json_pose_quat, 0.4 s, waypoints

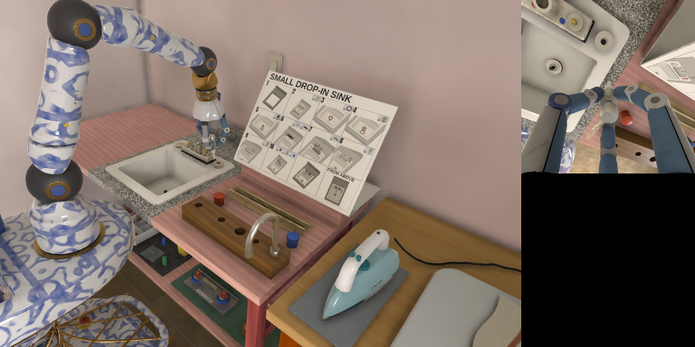R 494 -49 854, 11 -1 -99, 0 -100 1, 16, tips 0 -14 146, 14 9 146, -14 9 146. Base. Camera -183 -779 1340, 68 53 -51, 65 -76 6
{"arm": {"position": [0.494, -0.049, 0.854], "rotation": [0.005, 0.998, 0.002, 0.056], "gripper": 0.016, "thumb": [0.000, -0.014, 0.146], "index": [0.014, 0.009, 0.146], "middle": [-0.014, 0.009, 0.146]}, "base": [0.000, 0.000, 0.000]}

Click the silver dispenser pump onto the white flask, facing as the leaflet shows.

{"arm": {"position": [0.556, -0.014, 0.826], "rotation": [-0.007, 1.000, 0.003, 0.000], "gripper": 0.001, "thumb": [0.000, 0.008, 0.133], "index": [-0.013, -0.007, 0.127], "middle": [0.014, -0.008, 0.125]}}
